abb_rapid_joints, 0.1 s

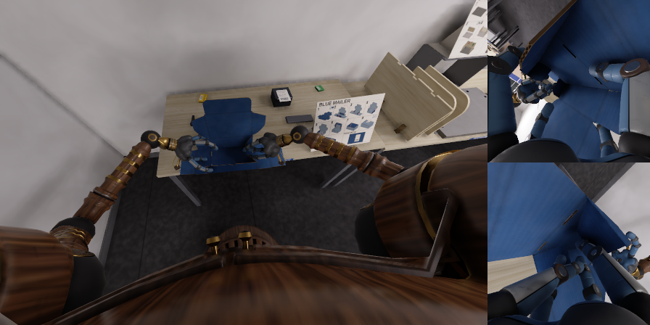R joints 75 59 -113 111 83 -42 -51, 589 -127 49, 22 71 -66, 7 67 74, 0, tips 0 27 161, 26 6 188, -1 35 190, -25 4 188. L joints 69 46 -96 99 95 -67 -71, 599 102 65, -2 -81 -58, 4 58 -81, 102, tips 0 62 177, 96 0 179, 0 -59 179, -98 -1 179. Torso joints 363. Base. Camera 99 -11 810, 49 -7 -87, -15 -99 0
T_ROB_R: MoveAbsJ [74.9,58.9,-113.1,111.2,83.3,-42.0,-50.5], vmax, fine, tool0;
T_ROB_R: g_MoveTo 0.0;
T_ROB_R: Set_thumb [0.0,26.7,161.4];
T_ROB_R: Set_index [26.3,6.3,187.9];
T_ROB_R: Set_middle [-1.0,35.2,190.2];
T_ROB_R: Set_ring [-25.2,4.0,187.8];
T_ROB_L: MoveAbsJ [68.9,45.9,-95.9,98.7,95.4,-66.8,-71.3], vmax, fine, tool0;
T_ROB_L: g_MoveTo 101.9;
T_ROB_L: Set_thumb [0.0,62.0,176.7];
T_ROB_L: Set_index [96.1,0.0,178.8];
T_ROB_L: Set_middle [-0.1,-59.5,178.9];
T_ROB_L: Set_ring [-98.2,-0.9,178.9];
Set_torso [363.0];
Set_base [0.0,0.0,0.0];

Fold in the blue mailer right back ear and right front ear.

T_ROB_R: MoveAbsJ [74.8,54.6,-114.2,113.1,70.6,-38.2,-38.4], vmax, fine, tool0;
T_ROB_R: Set_thumb [0.0,28.2,159.9];
T_ROB_R: Set_index [31.3,7.3,188.9];
T_ROB_R: Set_middle [-0.8,31.6,189.5];
T_ROB_R: Set_ring [-30.2,5.0,188.8];
T_ROB_L: MoveAbsJ [68.5,45.4,-95.9,97.7,95.9,-66.8,-73.0], vmax, fine, tool0;
T_ROB_L: g_MoveTo 122.3;
T_ROB_L: Set_thumb [0.0,84.0,178.7];
T_ROB_L: Set_index [94.1,4.0,177.8];
T_ROB_L: Set_middle [-0.2,-60.0,179.5];
T_ROB_L: Set_ring [-94.5,-3.4,179.7];
